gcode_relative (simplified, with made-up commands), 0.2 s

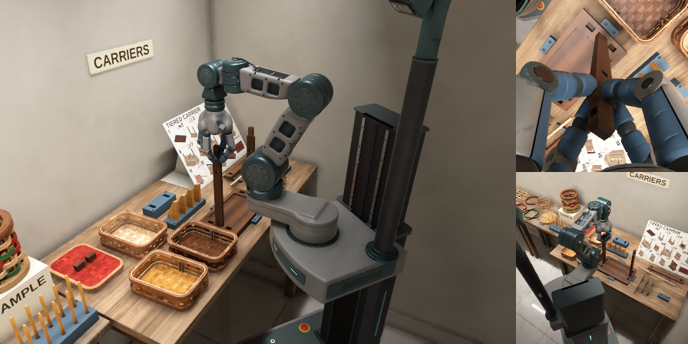R 253 -274 1086, 0 0 -100, 58 -81 0, 21, tips 0 -20 156, 11 0 157, 0 19 157, -12 0 157. Base. Camera 631 763 1646, -39 -78 -49, -90 44 2

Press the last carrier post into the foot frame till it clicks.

G91 G1 X0.1 Y-0.2 Z-4.8 A0.0 B0.0 C0.0 S6.1
